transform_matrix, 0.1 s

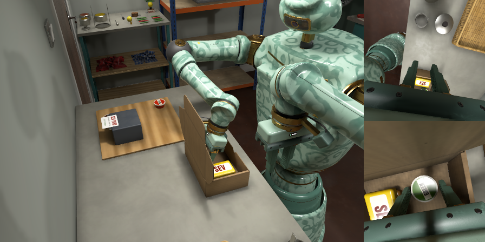R 436 -41 882, 34 -6 -94, -16 -99 1, 61. L 412 262 1102, 1 -1 -100, 99 -14 1, 28. Base. Camera 803 606 1575, -33 -74 -58, -90 44 -4
right matrix: 0.929 -0.157 0.336 0.436 -0.144 -0.988 -0.063 -0.041 0.341 0.010 -0.940 0.882; gripper: 0.061
left matrix: 0.139 0.990 0.009 0.412 0.990 -0.139 -0.009 0.262 -0.007 0.010 -1.000 1.102; gripper: 0.028
base: 0.000 0.000 0.000

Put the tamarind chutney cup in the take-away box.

right matrix: 0.929 -0.156 0.336 0.436 -0.144 -0.988 -0.063 -0.042 0.341 0.010 -0.940 0.895
left matrix: 0.139 0.990 0.008 0.412 0.990 -0.139 -0.008 0.262 -0.007 0.010 -1.000 1.101
